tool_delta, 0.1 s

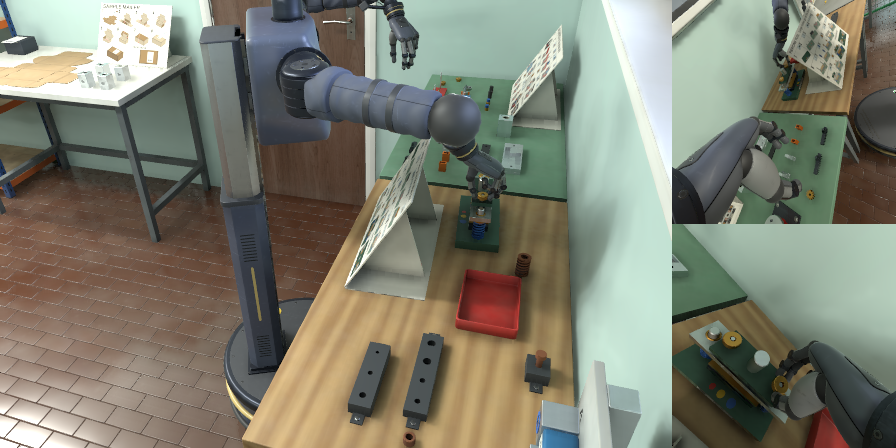R 349 739 1197, 0 100 0, 100 0 -5, 21, tips 15 27 124, 24 64 125, 7 63 125, -10 40 62, -21 39 55. L 188 578 1769, 0 100 0, -45 0 89, 57, tips 15 -11 124, 24 -82 125, 6 -83 126, -10 -40 66, -21 -40 59. Base. Camera 1672, -2 56 83, 100 4 0

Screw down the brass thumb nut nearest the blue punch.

R500501500500500554485t502513497i499495499m499494498r500500497l501501499 L499500501500500500499t500500500i500500500m500500500r500500500l500500500
